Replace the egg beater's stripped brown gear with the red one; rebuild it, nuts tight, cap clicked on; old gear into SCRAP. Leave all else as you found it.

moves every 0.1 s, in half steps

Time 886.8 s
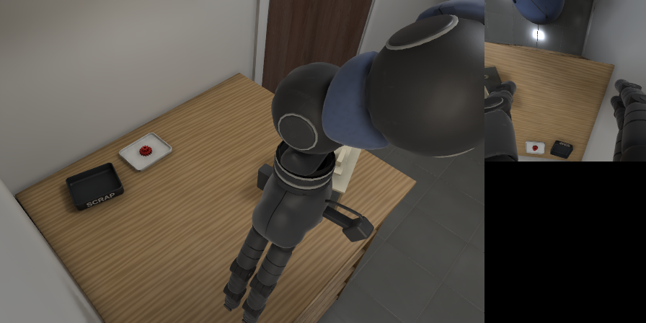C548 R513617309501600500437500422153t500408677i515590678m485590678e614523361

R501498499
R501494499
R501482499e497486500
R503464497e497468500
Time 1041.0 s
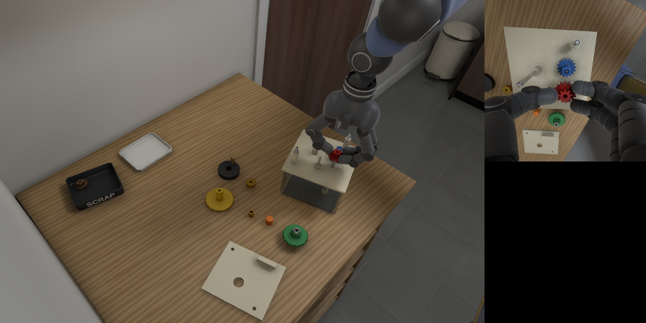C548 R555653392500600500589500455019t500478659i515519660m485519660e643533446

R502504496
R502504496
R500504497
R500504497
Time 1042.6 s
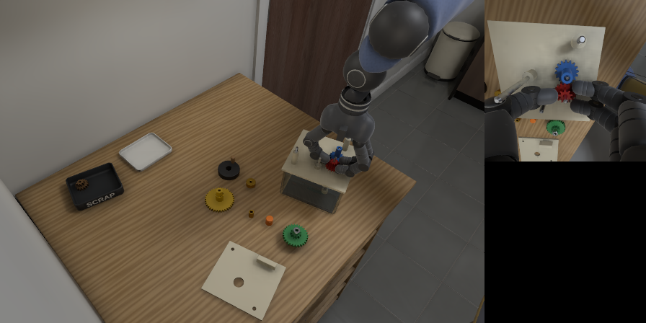C548 R555661392500600501589500455019t500478659i515519660m485519660e639538448

R500502497
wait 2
Rt500504498i500497499m500497499
Rt500501499i500499499m500499499
Rt500499500i500501500m500501500
Rt500498500i500502500m500502500
Rt500496500i500504500m500504500
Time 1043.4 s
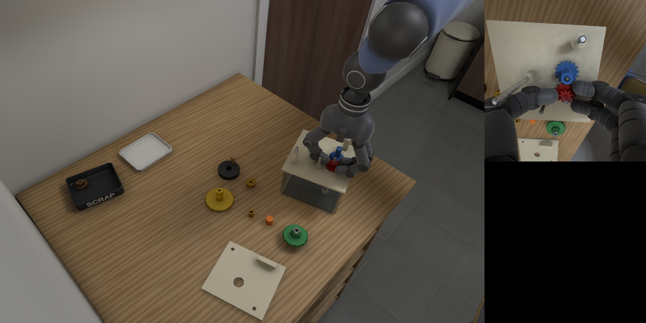C548 R555662392500600501589500455020t500478659i515520660m485519660e639538448

Rt500496500i500505500m500506500
hold
Rm500503500
hold
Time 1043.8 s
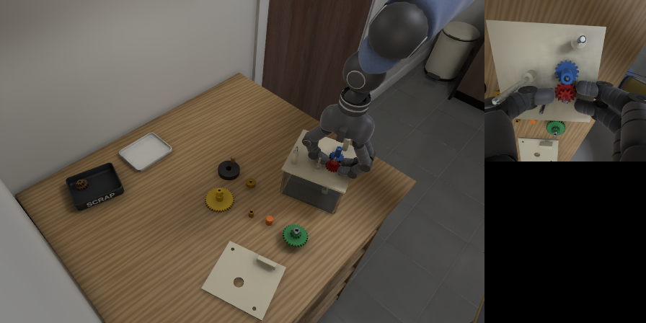C548 R555662392500600501589500455029t500474659i515525660m485525660e639538448

hold
R502496496e506498500
R502484496e511492498
R499468496e516488496
R499454496500502500500e520482495
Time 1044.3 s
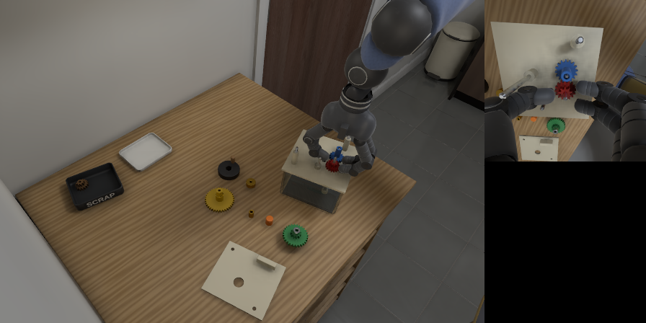C548 R555658392500600501589500455029t500474659i515525661m485525660e640536447

R495444494500504500500e517476489
R474448486500512500500e491476484
R446460477500520500500e458480479
R416476466499528499500e423486474
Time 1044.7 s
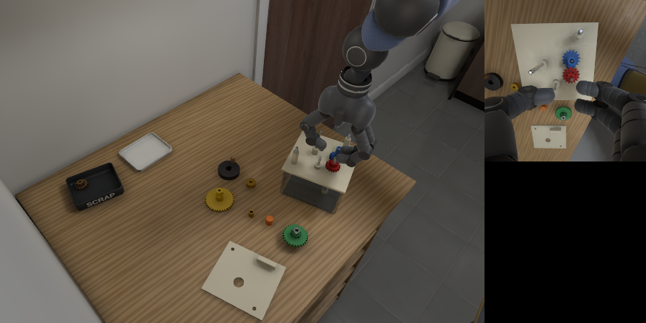C548 R548648389500600500585500447029t500474659i515525661m485525660e638530443

R399488460499536499500e403494470
R391494457500544500500e396500468
R394498457501546501500e398508467
R404504459501544501500e409514470
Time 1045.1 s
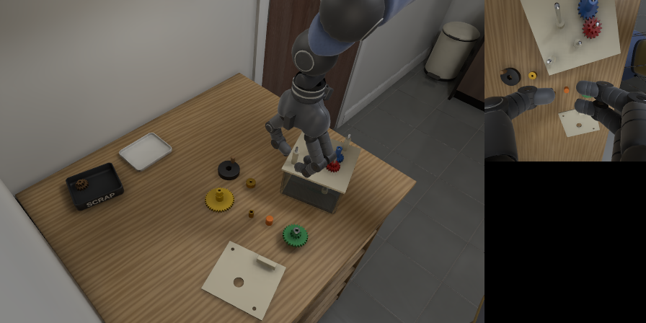C548 R526647381501600500565499424029t500474659i515525661m485525660e615529435

R413514463500544503500e416522475
R429538471500542503500e425536485
R443564477500540503500e431552497
R459590483500540503500e440568507
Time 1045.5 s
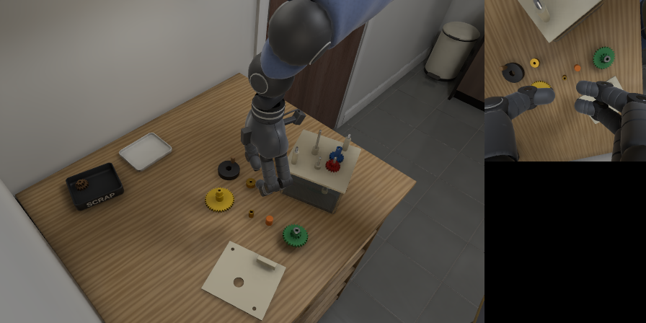C548 R509655375501600500537499407029t500474659i515525660m485525660e597535430

R473602489500542503500e449576513
R487604493500536503500e458578517
R495592494500528503500e468570516
R499568496501518501500e480552514
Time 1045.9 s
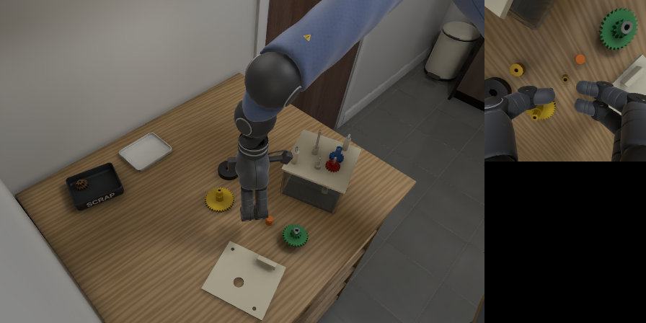C548 R505677373501600500511500401029t500474659i515525660m485525660e586550432

R500542497500510500500e488538511
R501516499e498518507
R501504499
hold
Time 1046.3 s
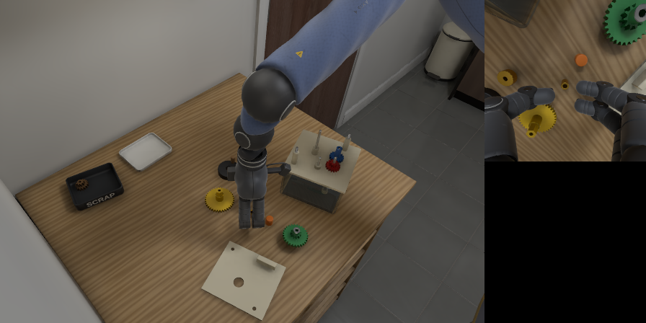C548 R505683373501600500507500400029t500474659i515525660m485525660e585554433

hold
R501510499t500502499i500499499m500499499
R503522500t500506498i500496498m500496498
R503524500t500502500i500499500m500499500
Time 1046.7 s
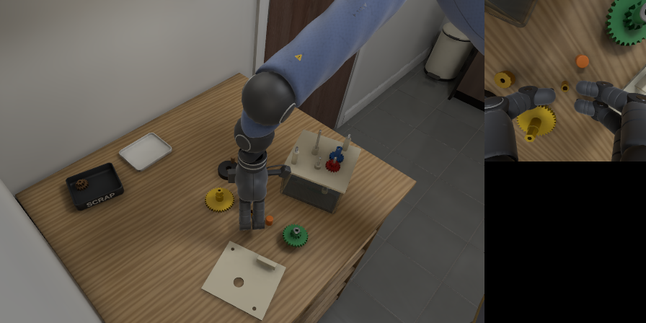C548 R505686373501600500507500400026t500475658i515524660m485524660e584556434

R500518497t500505499i500496499m500496499
R500510497t500507497i500493498m500494498
R500502497501500501500t500510496i500492497m500492497
Rt500498501i500500501m500500501
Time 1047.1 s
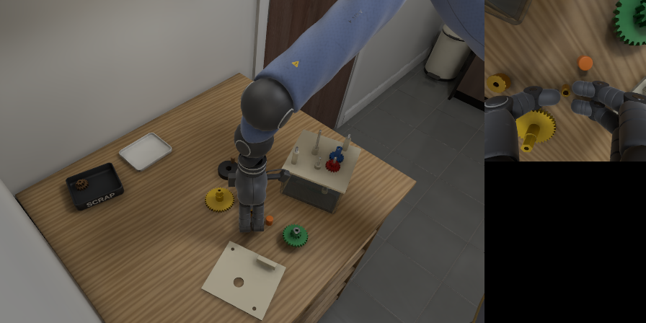C548 R505689373501600500507500400016t500481656i515519658m485520658e584558434

Rt500495503
hold
Rt500502502i500497501m500497501
Rt500505501
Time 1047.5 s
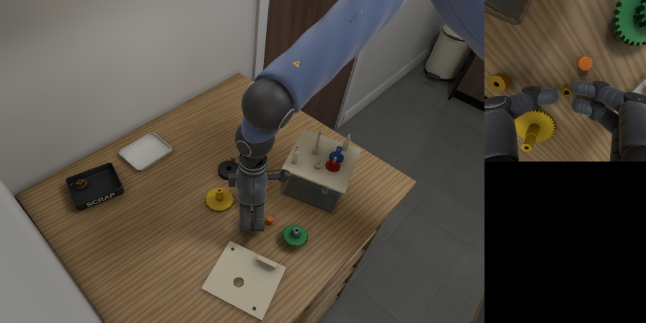C548 R505689373500600500507500400019t500479658i515520660m485520660e584558434

Rt500506500i500495500m500495500
Rt500504500i500495500m500495500
Rt500503500i500495500m500495500
Rt500503500i500495500m500495500
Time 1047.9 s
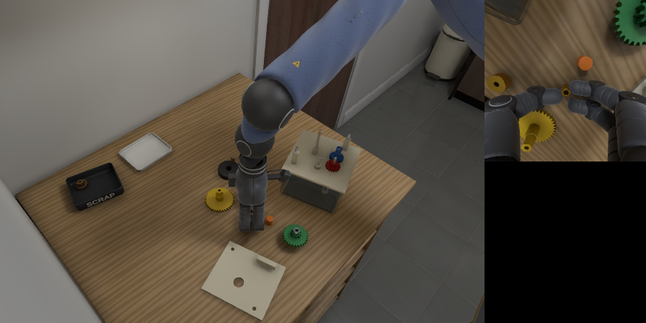C548 R505689373500600500507500400007t500485659i515514660m485514660e584558434

Rt500498500i500501500m500495500
Ri500501499m500495500
Rt500500499i500499499m500500499
Rt500503499i500497499m500500499
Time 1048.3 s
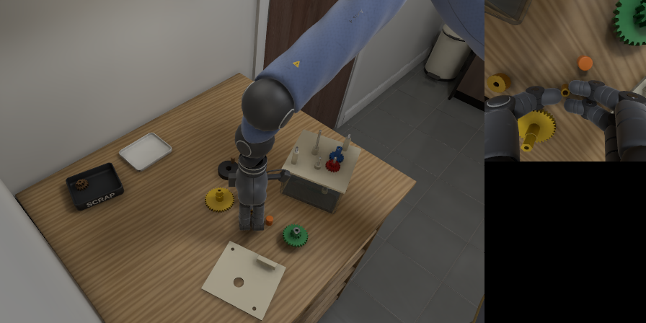C548 R505689373500600500507500400006t500483659i515514660m485509660e584558434

hold
hold
R500488497
R502472496i500497499
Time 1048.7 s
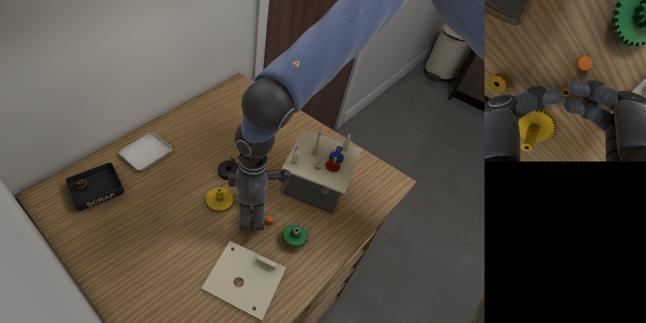C548 R505688373500600500507500400004t500485658i515513660m485510659e584558434

R503448497e516470499
R506426500e524454496
R513406502e537444498
R523396504e547444500
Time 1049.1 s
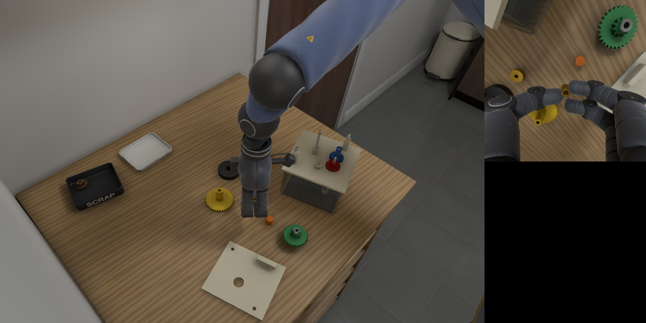C548 R506673374500600500507500400004t500485659i515513660m485510659e589548433

R534396510e556444505
R543406514e562450508
R553420519e568460513
R562430522e574468518
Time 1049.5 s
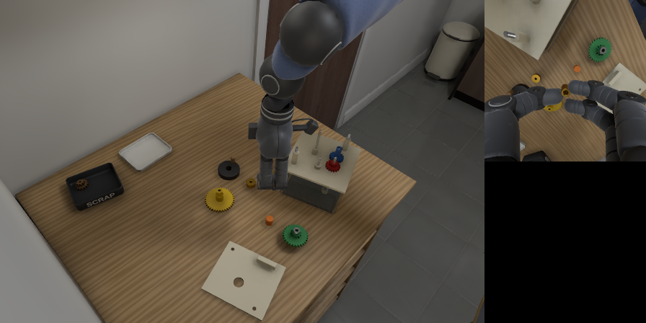C548 R516653377499600500507500400004t500485659i515513660m485510659e604536435

R576442528e584476525
R585454529e593478525
R594468533e603460513
R595480534500498497500e604466512
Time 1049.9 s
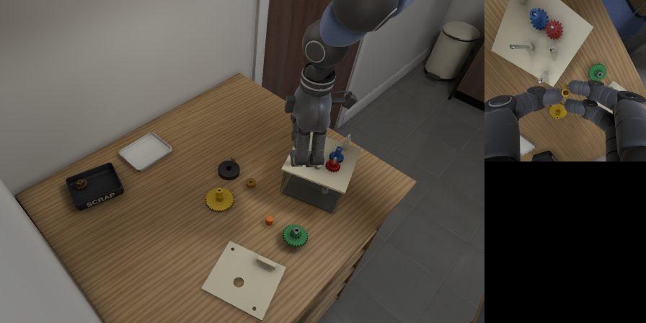C548 R534643384499600500507500400004t500485659i515513660m485510659e625529439

R592490531e597494521
R583506529e584516528
R559528522e553526527
R531544509e516530523
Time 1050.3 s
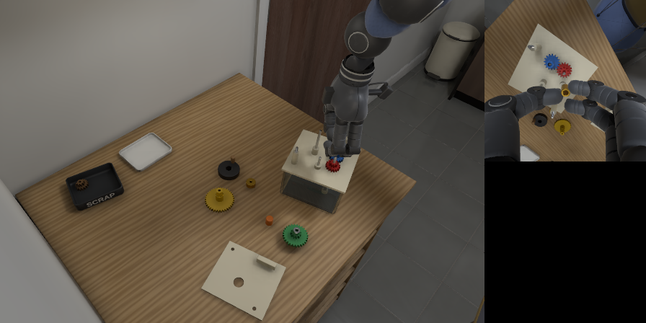C548 R551644391500600500508500400004t500485659i515513660m485510659e643530444

R511544500e497526517
R503534497
R500518497
hold
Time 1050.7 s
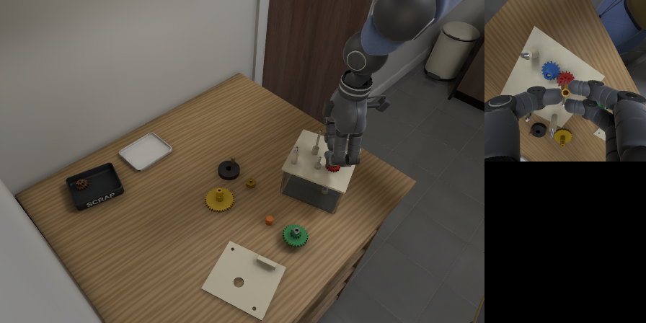C548 R553652392501600500508500400004t500485659i515513660m485510659e641534446

hold
hold
hold
R502498496
R502500496
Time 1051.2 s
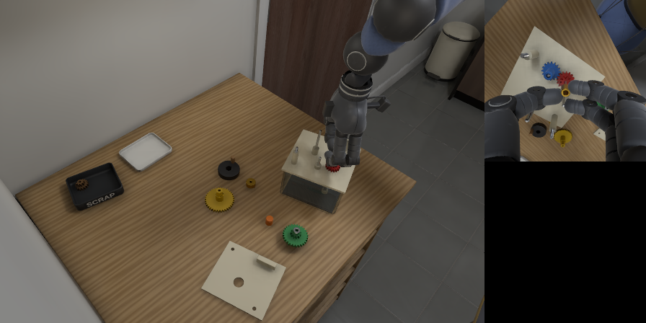C548 R553652392501600500508500400004t500485659i515513660m485510659e641534446

R502502496
R500504497
R500504497
R500504497
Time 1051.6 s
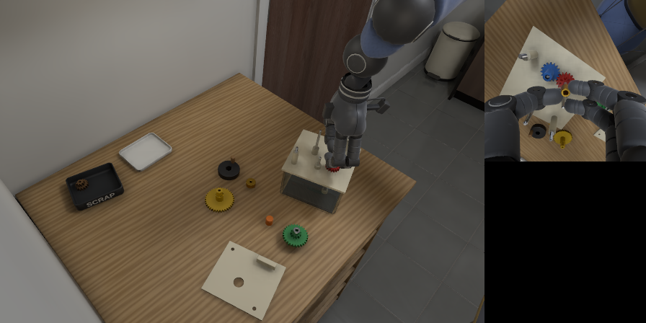C548 R553654392501600500508500400004t500485659i515513660m485510659e641535447

R500504497
R500504497
R499506496
R499508496
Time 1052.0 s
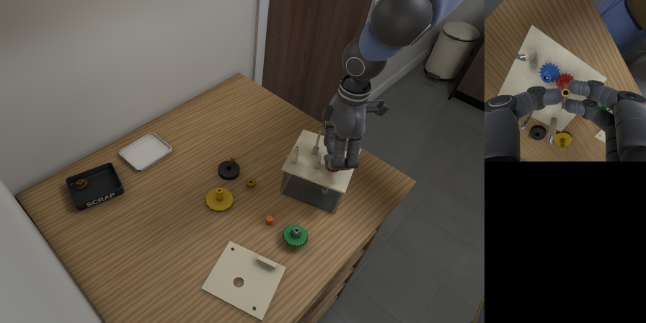C548 R553655391501600500508500400004t500485659i515513660m485510659e640535447

R500508497
R500508497
R502506496
hold
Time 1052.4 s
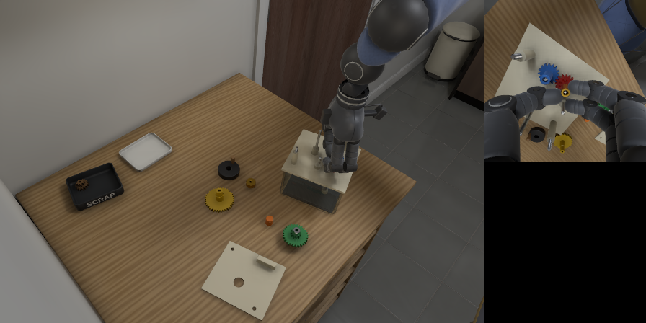C548 R553658391501600500508500400004t500485659i515513660m485510659e639537448

hold
R500498497
hold
hold
Rt500501500i500498499
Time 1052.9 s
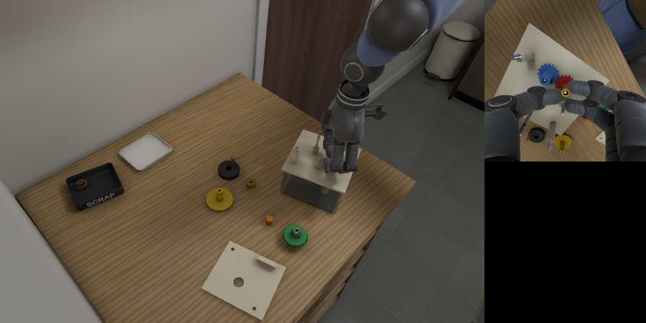C548 R553658391501600500508500400004t500485659i515513660m485510659e639537448

Rt500501500i500499500
Rt500499500i500501500m500502500
Rt500497500i500503500m500503500
Rt500495500i500505500m500505500
